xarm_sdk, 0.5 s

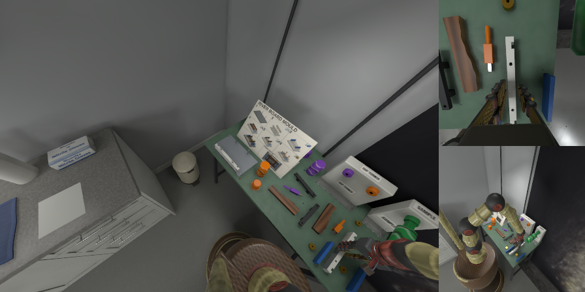R 388 -207 54, -1 0 -100, -19 -98 0, 27. Base. Camera 28 237 874, 41 37 -83, 67 -74 0
arm.set_servo_cartesian([387.6, -207.1, 54.0, -179.9, 0.6, -10.9])
arm.set_gripper_position(176)
base.move(0.0, 0.0, 0.0)

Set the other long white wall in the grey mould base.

arm.set_servo_cartesian([387.3, -207.3, 30.5, -179.9, 0.5, -10.9])
base.move(-0.1, 0.0, 0.0)
